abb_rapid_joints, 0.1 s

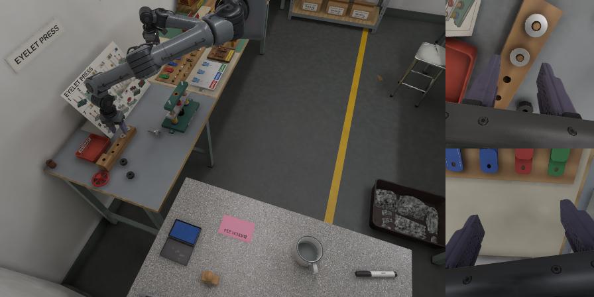R joints 18 -7 -7 91 -13 -111 21, 517 -138 935, 0 0 -100, 0 100 0, 94. L joints 86 40 -124 61 -56 14 -153, 564 421 889, 0 0 -100, -100 -2 0, 46. Torso joints 513. Base. Camera -63 1172 1919, 9 -55 -83, -99 -12 -4
T_ROB_R: MoveAbsJ [18.2,-7.1,-6.9,91.5,-12.7,-110.9,20.7], vmax, fine, tool0;
T_ROB_R: g_MoveTo 94.0;
T_ROB_L: MoveAbsJ [86.0,40.1,-123.9,60.6,-55.8,14.4,-153.2], vmax, fine, tool0;
T_ROB_L: g_MoveTo 45.9;
Set_torso [513.3];
Set_base [0.0,0.0,0.0];

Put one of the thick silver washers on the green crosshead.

T_ROB_L: MoveAbsJ [84.3,39.0,-124.1,58.5,-54.5,14.8,-153.4], vmax, fine, tool0;
